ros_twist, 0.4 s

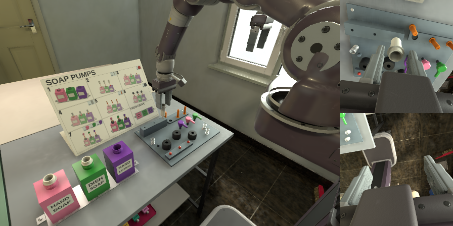R 348 -276 362, 0 0 -100, 0 -100 0, 94. L 529 90 124, 0 1 -100, 0 -100 -1, 42. Base. Camera 35 536 519, 59 -59 -55, -68 -73 5

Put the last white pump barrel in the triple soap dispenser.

right_twist: {linear: {x: 0.000, y: 0.000, z: 0.000}, angular: {x: 0.00, y: 0.00, z: 0.00}}
right_gripper: {position: 0.094}
left_twist: {linear: {x: 0.000, y: 0.000, z: 0.016}, angular: {x: 0.00, y: 0.00, z: 0.00}}
left_gripper: {position: 0.022}
cmd_vel: {linear: {x: 0.000, y: 0.000}, angular: {z: 0.000}}
